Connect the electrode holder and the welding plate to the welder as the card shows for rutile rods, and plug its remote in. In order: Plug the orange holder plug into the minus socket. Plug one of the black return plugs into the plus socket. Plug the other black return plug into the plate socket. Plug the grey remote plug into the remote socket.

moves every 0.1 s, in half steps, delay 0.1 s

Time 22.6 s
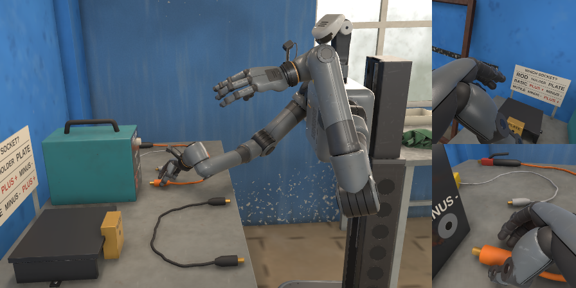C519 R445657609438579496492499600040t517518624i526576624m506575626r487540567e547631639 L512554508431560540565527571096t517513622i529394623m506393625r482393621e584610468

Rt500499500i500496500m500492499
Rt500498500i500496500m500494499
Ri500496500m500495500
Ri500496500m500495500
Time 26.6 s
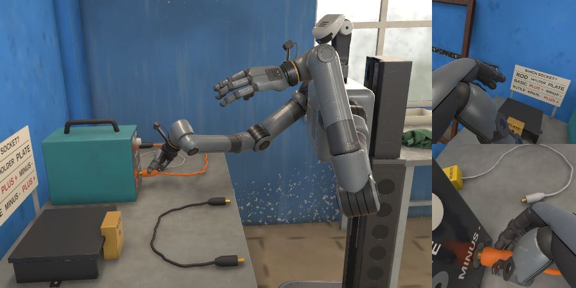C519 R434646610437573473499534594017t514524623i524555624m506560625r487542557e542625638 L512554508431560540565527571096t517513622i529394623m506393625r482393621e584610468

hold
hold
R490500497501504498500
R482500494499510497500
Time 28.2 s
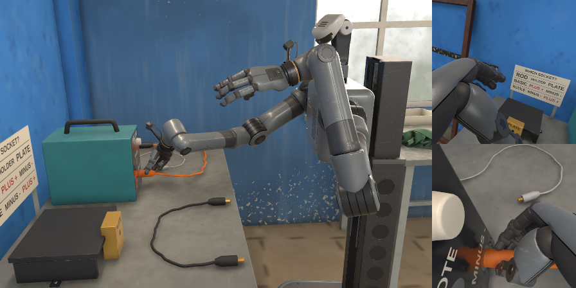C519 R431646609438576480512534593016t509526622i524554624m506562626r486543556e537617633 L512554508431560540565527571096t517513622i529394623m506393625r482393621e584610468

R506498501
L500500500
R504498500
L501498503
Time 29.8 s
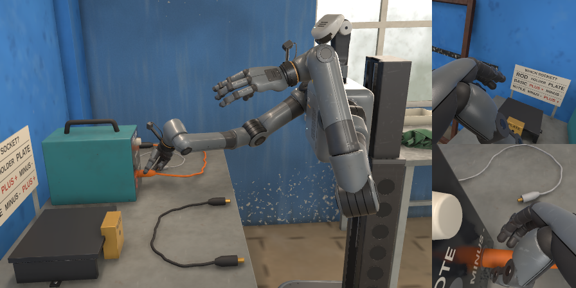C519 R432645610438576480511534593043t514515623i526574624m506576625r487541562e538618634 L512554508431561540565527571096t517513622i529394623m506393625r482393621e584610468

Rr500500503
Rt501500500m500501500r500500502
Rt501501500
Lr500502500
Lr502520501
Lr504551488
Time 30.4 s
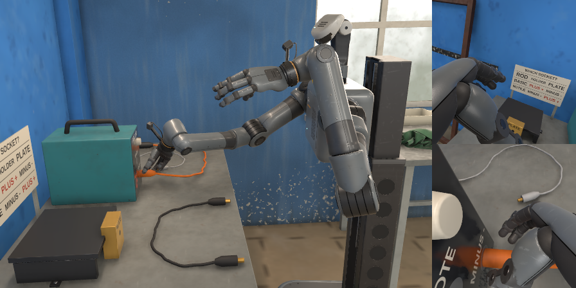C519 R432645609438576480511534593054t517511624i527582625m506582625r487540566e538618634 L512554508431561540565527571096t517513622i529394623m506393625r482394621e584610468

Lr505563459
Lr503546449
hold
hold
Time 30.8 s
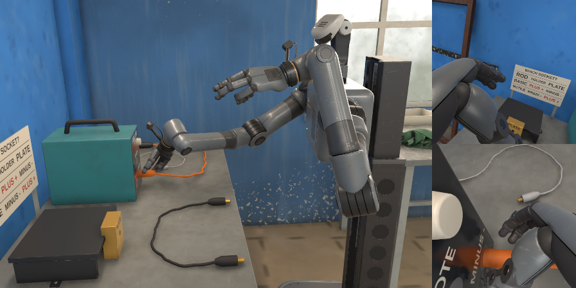C519 R432645609438576480511534593054t517511624i527582625m506582625r487540566e538618634 L512554508431561540565527571096t517513622i529394623m506393625r487458587e584610468

Lr500501494
Lr500499496
L498500503502502501500
L496500514508506502500r500499498
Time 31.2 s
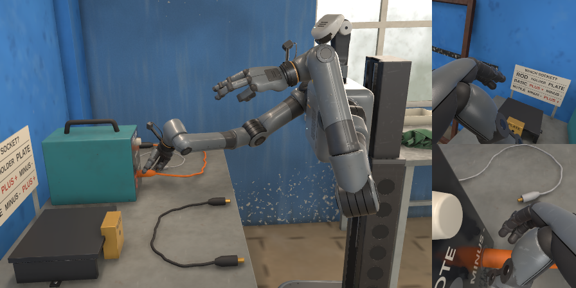C519 R432645609438576480511534593054t517511624i527582625m506582625r487540566e538618634 L512554508431560540565527571096t517513622i529394623m506393625r487460568e583610468

L493498528517512503500e498508503
L489498542525520505500e501510505
L489494554534526506500e500518507
L493488568545532506500e496522511
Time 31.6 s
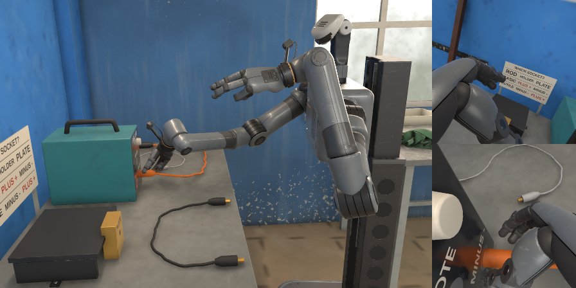C519 R432645609438576480511534593054t517511624i527582625m506582625r487540566e538618634 L511554514434554552571521568096t517513622i529394623m506393625r487460567e583612469

L499480573558538504500e495528516
L506470577571542502500e496534519
L513458573584546498500e494538522
L519446559595548493500e495540525
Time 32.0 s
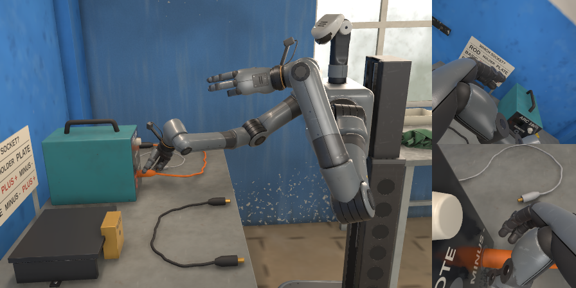C519 R432645609438576480511534593054t517511624i527582625m506582625r487540566e538618633 L511548532452522585587497549096t517513622i529394623m506393625r487460567e582617472

L522432538606552485500e495542529
L519424511617554478500e495542532
L508426479622556469500e496544535
L490434446629558462500e496544539
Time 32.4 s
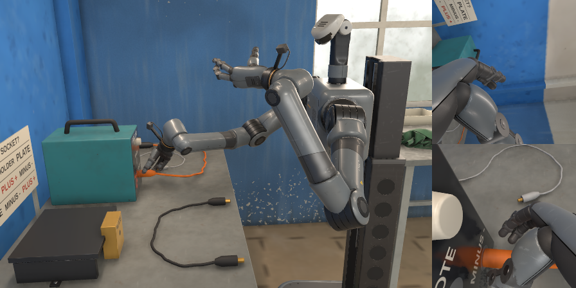C519 R432646609438576480511534593054t517511624i527582625m506582625r487540566e538619634 L517529540489444582592463487096t517513622i529394623m506393625r487460567e581627479

L467454418633560455500e496544542
L439484397637562448500e497544545
L412522388636562443500e496542546
L392562395633560439500
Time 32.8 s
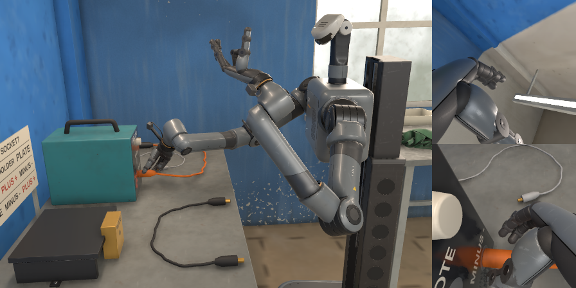C519 R432645609438576480511534593054t517511624i527582625m506582625r487540566e538618633 L510519522483403516562477425096t517513622i529394623m506393625r487460567e580634485

L378600415631556435500
L375634445626552435500
L381660477619548435500
L393674509612544436500
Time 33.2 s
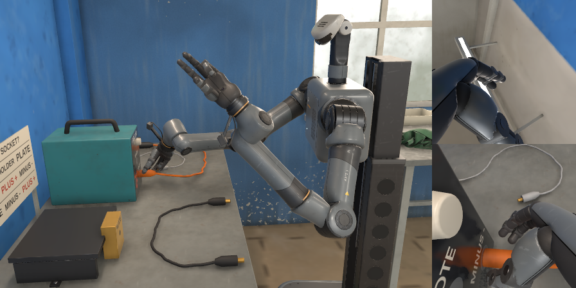C519 R432645609438576480511534593054t517511624i527582625m506582625r487540566e538619633 L482540501432444453527541413096t517513622i529394623m506393625r487460567e580641495

L413674537601538438500
L434668561591534440500
L454654575578530441500
L472632579565524448500
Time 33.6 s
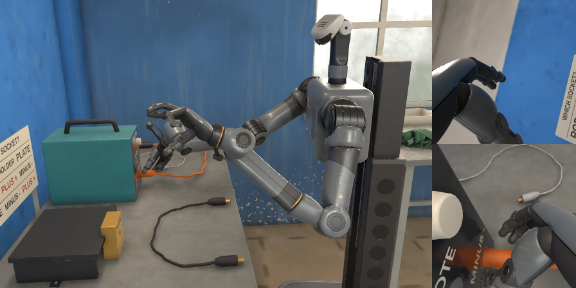C519 R432645609438576480511534593054t517511624i527582625m506582625r487540566e538618633 L460584511409528469539581457096t517513622i529394623m506393625r487460567e580647506

L486608575552518454500
L496584567540514463500
L502562552531510472500
L503540534518508481500e502500501
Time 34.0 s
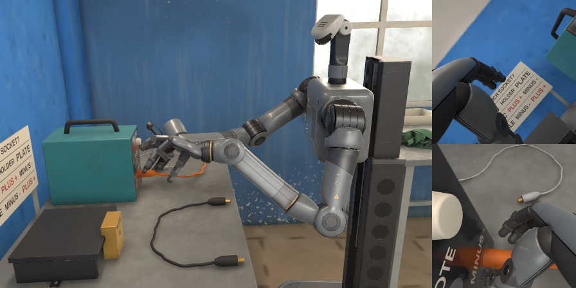C519 R432645610438576480511534593054t517511624i527582625m506582625r487540566e538618634 L457608528422562497561577480096t517513622i529394623m506393625r487460567e580650512

L502518517508504491500e501498494
hold
hold
hold
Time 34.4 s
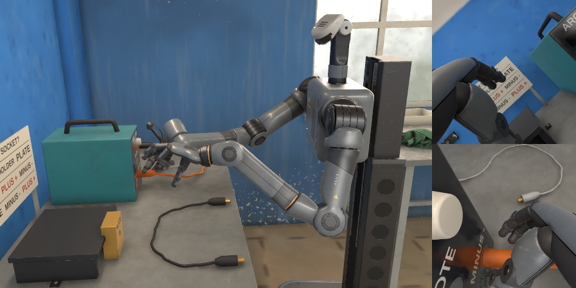C519 R432645609438576480511534593054t517511624i527582625m506582625r487540566e538618634 L458612531426567503566573483096t517513622i529394623m506393625r487460567e581649511

hold
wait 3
R505490503 L502500501499504497500t500495501i500504501m500505500
R510476506501498498500 L504504505500506493500t500490502i499510501m500511500
R518456513501494498500 L507508511497510489500t500487502i499511501m500512500
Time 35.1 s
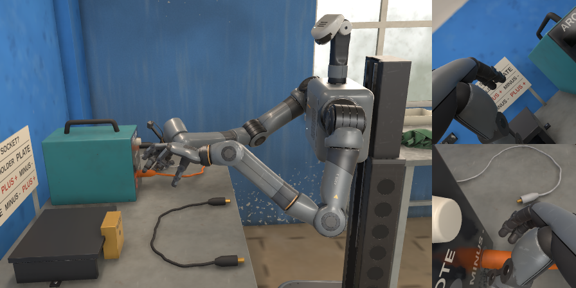C519 R433643610438576480511533594054t517511624i527582625m506582625r487540566e538619634 L458613531428569504567572481095t517510623i529399625m506398625r487460567e580649509

R524438523501490498500 L509510517496516484500t500488501i499512500m500512500
R528424539501486498500 L511514520494520478500i499511500m500512500
R529416549501482498500e500506556 L512516523494522475500i499512500m500512500
R529414554501478498500e494492573 L511518525494524475500i500505500m500505500
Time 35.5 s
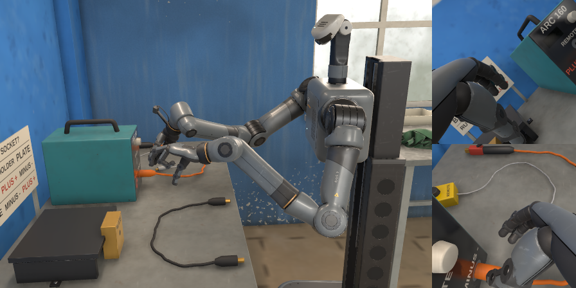C519 R439627617441577474501533595054t517511624i527582625m506582625r487540566e539621643 L461616536440579510574560468066t517496626i527414625m506413625r487460567e577644500

R532416556500478496500e495488571 L513518526495524474500t500498498i500504500m500505500
R537416556500480496500e496486554 L514518524495524474500t500492499i500502500
R537420552503482495500 L515516522494524475500t500496501i500504500m500504500
R531432541502484497500e494476545 L514514520495522476500t501477499i499513499m500513498r500500498
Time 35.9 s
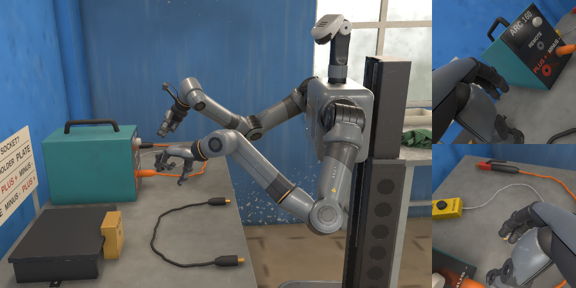C519 R446611628447578467489532594054t517511624i527582625m506582625r487540566e538619654 L463620541456589515576545453059t517493624i527417625m506417625r487460567e573639494

R524448530502488497500e493450584 L512514516496520479500t500498500i500501500m500501500r500499500
R522462527502492497500e495438592 L510512518495518481500t500487498i500505499m500505499r500500499
R519472523500496496500e500450567 L513514521494520478500t499507499i501493500m500493501r500500501
R513480514500496496500e500464539 L516518521495524476500
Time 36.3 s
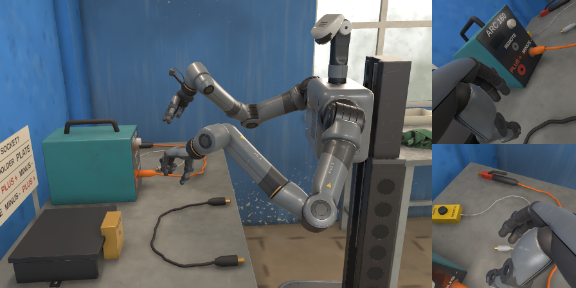C519 R452600635452580464482531593054t517511624i527582625m506582625r487540566e537610670 L467624545474595516574530440042t517482623i526423624m506423624r487460566e567633491

R504488505501498498500e501480519 L517518519495526474500
L517516519495524474500
L517516522495524474500
L519518523495524474500
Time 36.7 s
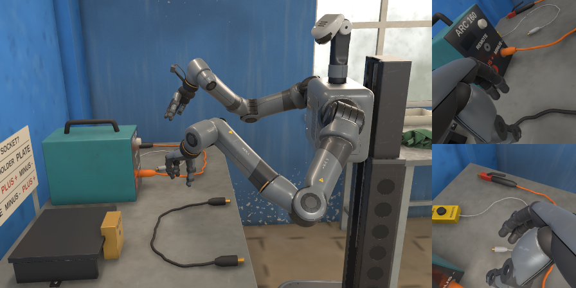C519 R453598636453581464481531593054t517511624i527582625m506582625r487540566e537606675 L472629550499599513564511424053t517488623i527418624m506418625r487460567e558627491

L520518521496524475500
L520516521496524475500
L520518521495526474500
L523518520496526475500
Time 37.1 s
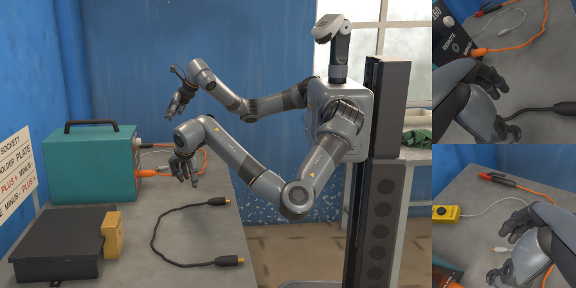C519 R453598636453581464481531593054t517511624i527582625m506582625r487540566e537606675 L477632554517598508552498414053t517488623i527418624m506418625r487460567e552625493

L523518520496524475500
L523518520494524475500
L524516519495526476500e471478511
L524518519496524475500e470470503
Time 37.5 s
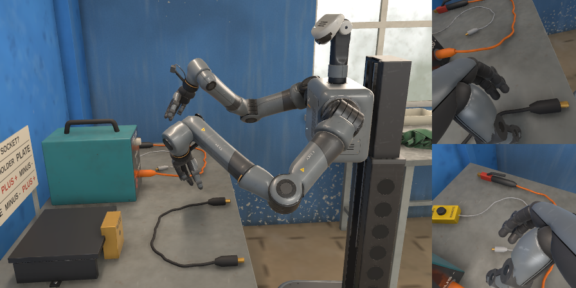C519 R453598636453581464481531593054t517511624i527582625m506582625r487540566e537606675 L483637558539592497530485406053t517488623i527418624m506418625r487460567e544620497

L524518519496524475500e470470508
L525518517496524475500e472472512
R502500501 L523518516496520479500e475474511
L518514513496516484500e481478509
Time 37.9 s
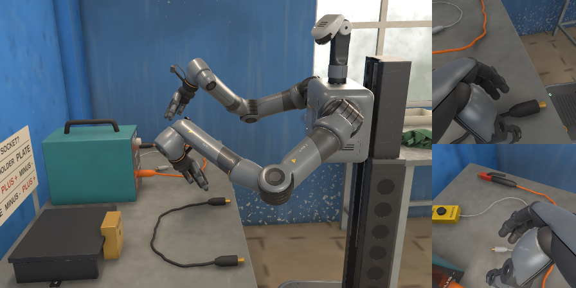C519 R453598636453581464481531593054t517511624i527582625m506582625r487540566e537606675 L489641561553584487511478403053t517488623i527418624m506418625r487460567e539615499

L511508509498512487500e484482507
L507506504500506493500e491488504
L503504502e497496501
L502500501e498498499
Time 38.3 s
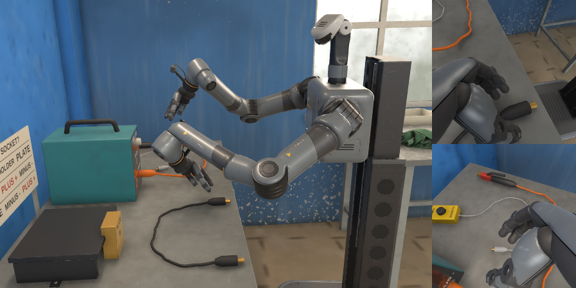C519 R453598636453581464481531593054t517511624i527582625m506582625r487540566e537606675 L491643563558579481502476403053t517488623i527418624m506418625r487460567e536611501

L500500500500500500500
hold
hold
hold
L506506501506500501500t500498500i500501500m500501500
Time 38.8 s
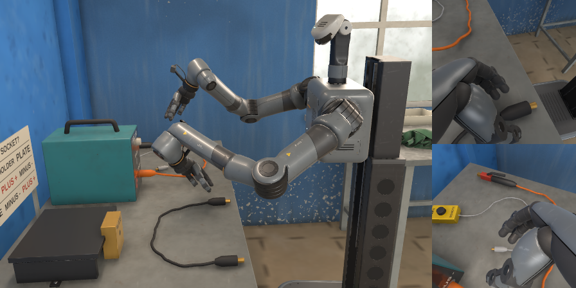C519 R453598636453581464481531593054t517511624i527582625m506582625r487540566e537606675 L491643563558579481502476403053t517488623i527418624m506418625r487460567e536611501

L513514501513498501500t500494500i500505500m500505500
L519526499522496501500
L523534500530496501500i500505500m500505500
L525540501525498501500t501495500m500502499
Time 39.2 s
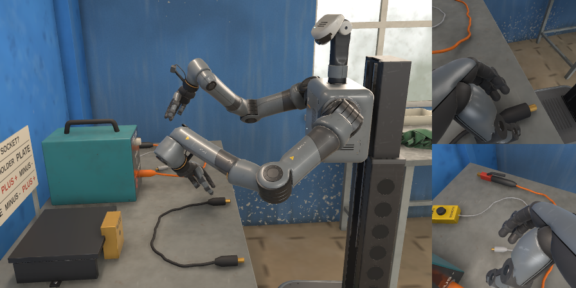C519 R453598636453581464481531593054t517511624i527582625m506582625r487540566e537606675 L494647563558581493504488401044t517483623i526422624m506422625r487460567e542617497

L522540501518498501500t502481497i499509499m500509498r500500498
L518536501509498501500t500498500i500502500m500502500r500500499
L513532501t500504501i500499501m500499501r500500501
L506522501i500496501m500496501r500500501
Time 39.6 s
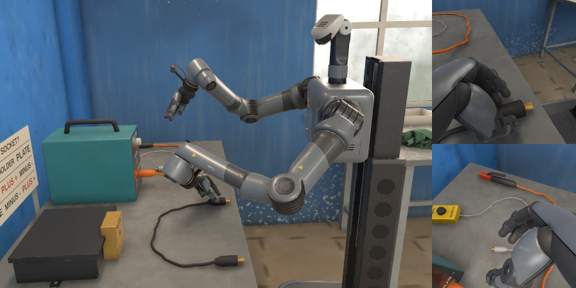C519 R453598636453581464481531593054t517511624i527582625m506582625r487540566e537606675 L498655564557582503505500400027t518472622i526428624m506428623r487460565e547621495

L502514501
hold
Lm500495503
Lm500494503
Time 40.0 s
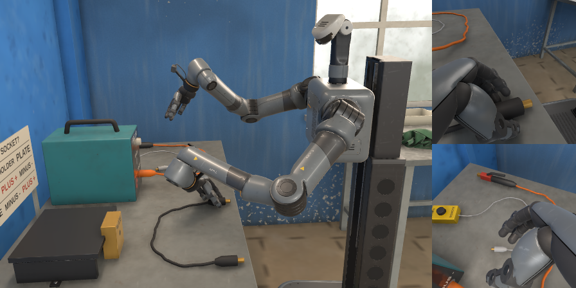C519 R454598636453581464481531593054t517511624i527582625m506582625r487540566e537606675 L499657564557582503505501400039t517482624i526425625m506428622r487460567e547622495

L499510497498500499500m500493504
Lm500492504
Lt500496500i500504500m500498503
L501508498t500494500i499506500m500502502
L501504498m500503501
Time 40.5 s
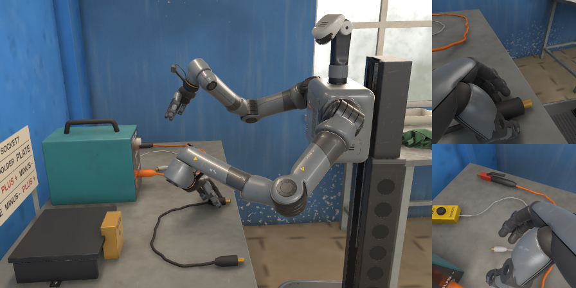C519 R454598636453581464481531593054t517511624i527582625m506582625r487540566e537606675 L499656564557582504505501400036t517480624i526426625m506429624r487460567e547622495

Lt500495500i499506500m500504501
Lt500495500i499506500m500504501
Lt500495500i499506500
Lt500495499i499507499m500505500
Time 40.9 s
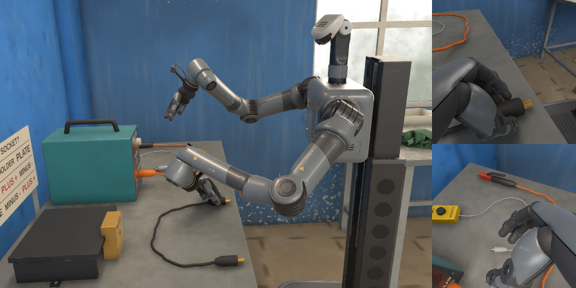C519 R453598636453581464481531593054t517511624i527582625m506582625r487540566e537606675 L499656565557582504505501400025t517474624i525433625m506432625r487460567e547622495

Lt500500499i500501500m500505500
L500506496m500505500
Lt501488497i499507498m500504498
Lt503467488i499518494m500513494r500500498
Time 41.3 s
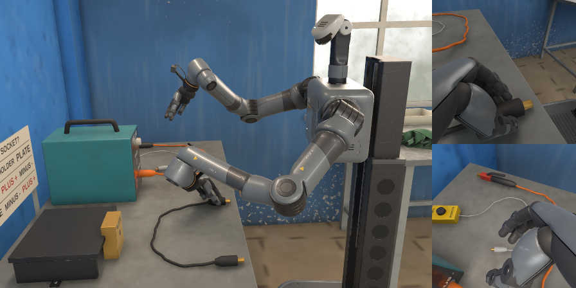C519 R453598636453581464481531593054t517511624i527582625m506582625r487540566e537606675 L499656565557582504505501400024t517475624i525434625m506434625r487460567e547622495

Lt507451475i498527489m500522489r500500497
Lt508448469i498530486m500524487
Lt508450470r500500497
Lr500500497
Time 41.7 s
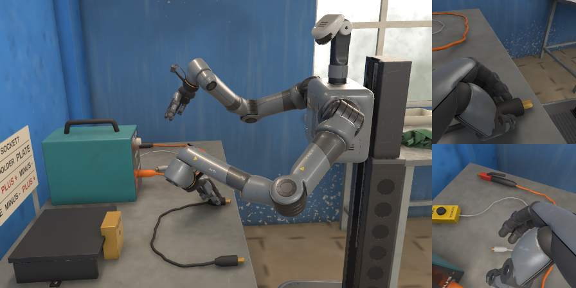C519 R453598636453581464481531593054t517511624i527582625m506582625r487540566e537606675 L499656564557582503505501400019t517471623i525436625m506435624r487460564e547622495

Lm500525487
Lr500500497
hold
hold
L501496498r500499497
